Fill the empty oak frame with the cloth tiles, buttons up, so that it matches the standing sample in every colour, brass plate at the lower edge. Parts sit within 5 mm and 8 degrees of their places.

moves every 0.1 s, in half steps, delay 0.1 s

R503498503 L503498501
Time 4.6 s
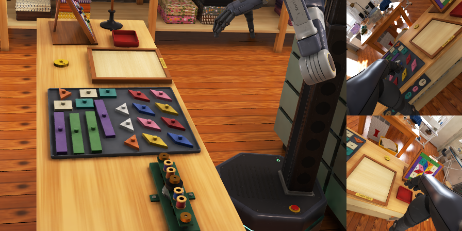C529 R524626732500600500400500500096t515488623i521606624m504606625r487607622l472604602e559594808 L564642649500600500600500500096t515512623i521394624m504394625r487393622l472396602e625651617

Rm500498500
Ri498500500m500481499r500489501l500498501
Ri496500500m500456485r500458494l502476507
Ri495500500m502444462r502436467l506446496
Rm502457456r503448447l507438468
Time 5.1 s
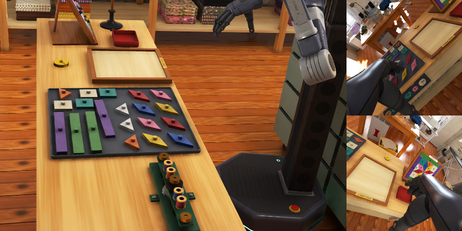C529 R524626732500600500400500500087t515488623i518605624m504574618r487579621l473591608e559594808 L564642649500600500600500500096t515512623i521394624m504394625r487393622l472396602e626651617

R503500501i498500500m502481468r502476454l504461454
Rm501495486r501496475l502487462
Rm500499493r500500493l500501484
Rm500500495l501500495
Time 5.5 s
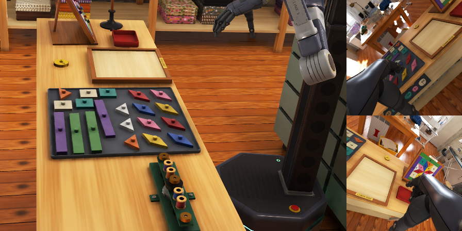C529 R524626732500600500400500500072t515488623i516605624m506544579r490540569l478539563e559594808 L564642649500600500600500500096t515512623i521394624m504394625r487393622l472396602e626651617

Rr500500498 B500502500
Rl501500498 B501506501
B503512502
Rl500500499 B504518504
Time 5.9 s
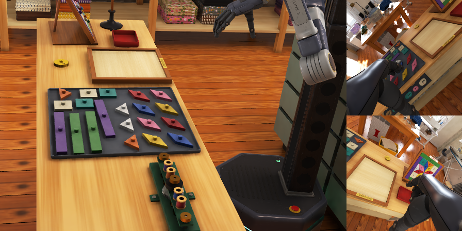C529 R524626730500600500400500500072t515488623i516605624m506544574r490540566l479539560e558594807 L564642648500600500600500500096t515512623i521394624m504394625r487393622l472396602e626651616

B505524505
B506530506
B507536506
B508541507
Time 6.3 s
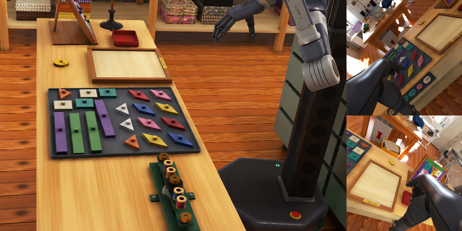C529 R522626717500600500400500498072t515488623i516605624m506544574r490540566l479539560e555594795 L563642635500600500600500502096t515512623i521394624m504394625r487393622l472396602e625651605

L502500499 B509545509
B510549510
B511553510
B512557510
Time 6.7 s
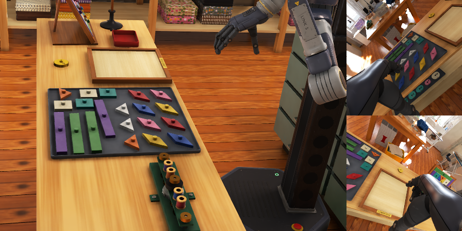C529 R518626693500600500400500495072t515488623i516605624m506544574r490540566l479539560e550594773 L561642612500600500600500505096t515512623i521394624m504394625r487393622l472396602e625651585

B512560511
B512562512
B513564513
B513566513
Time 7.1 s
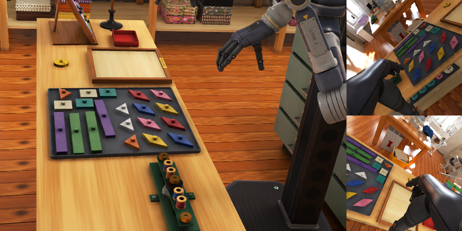C529 R515626661500600500400500492072t515488623i516605624m506544574r490540566l479539560e544594744 L561642582500600500600500508096t515512623i521394624m504394625r487393622l472396602e625651558

B513567512
B513567512
B514566513
B514565513
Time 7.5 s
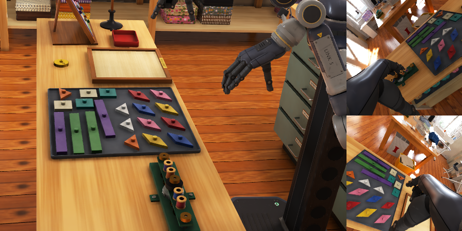C529 R512626626500600500401500488072t515488623i516605624m506544574r490540566l479539560e538594710 L561642549500600500599500512096t515512623i521394624m504394625r487393622l472396602e626651528

B513564512
B512563511
R503498503 B512560511
B511557511
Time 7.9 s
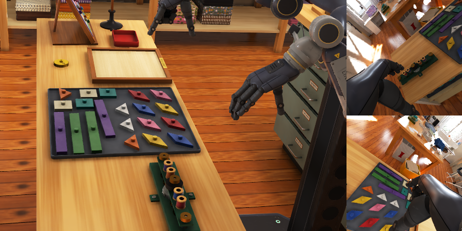C529 R511626593500600500401500485072t515488623i516605624m506544574r490540566l479539560e534594678 L562642518500600500599500515096t515512623i521394624m504394625r487393622l472396602e628651499

B510553511
B510549509
B510545508
B508540508
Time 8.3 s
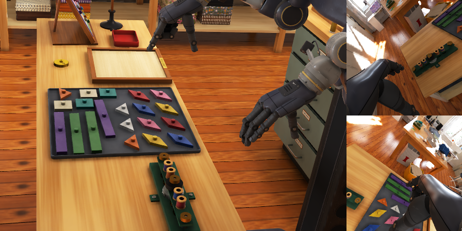C529 R511626563500600500402500481072t515488623i516605624m506544574r490540566l479539560e530594645 L565642490500600500598500519096t515512623i521394624m504394625r487393622l472396602e632651470

B507535507
B506530505
B505524504
B504518504
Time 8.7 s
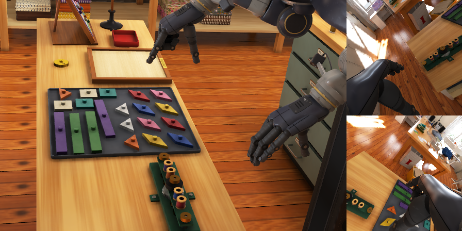C529 R511626549500600500402500480072t515488623i516605624m506544574r490540566l479539560e529594632 L567642476500600500598500520096t515512623i521394624m504394625r487393622l472396602e633651458

B503512503
B501506501
hold
hold
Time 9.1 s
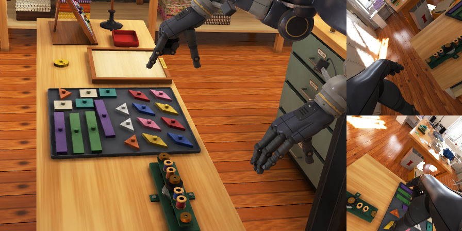C529 R511626543500600500402500479072t515488623i516605624m506544574r490540566l479539560e529594626 L567642471500600500598500521096t515512623i521394624m504394625r487393622l472396602e634651452

hold
hold
R500500500t500501500i500499500
R490498507500506500500t500509501i499491501
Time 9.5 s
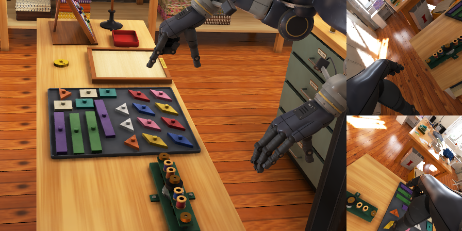C529 R511626544500600500402500479071t515488623i516605624m506544574r490540566l479539560e529594626 L567642471500600500598500521096t515512623i521394624m504394625r487393622l472396602e634651453

R476498518501514502500t500511501i499489501
R461498529499516503500t500514500i500485497
R446500536498514501500t500512494i500486490
R428500544500516500500t500513488i501485483 L501498504
